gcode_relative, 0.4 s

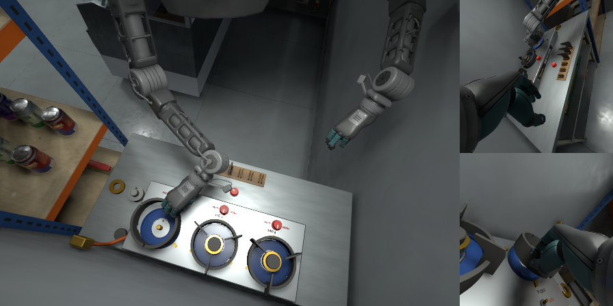R 605 -166 151, 24 -34 -91, 53 -74 42, 3, tips 17 38 123, 20 58 126, 3 53 125, -13 55 122. L 428 382 256, 14 10 -99, -49 87 2, 36, tips 15 -22 124, 24 -72 126, 7 -72 126, -10 -40 66. Base. Camera 744 -35 917, -41 7 -91, 8 100 4

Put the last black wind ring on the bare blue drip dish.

T1 G91 G1 X4.3 Y1.9 Z-24.5 A0.0 B0.0 C-0.3 S0.0
T2 G91 G1 X0.0 Y0.0 Z0.0 A0.0 B0.0 C0.0 S35.4
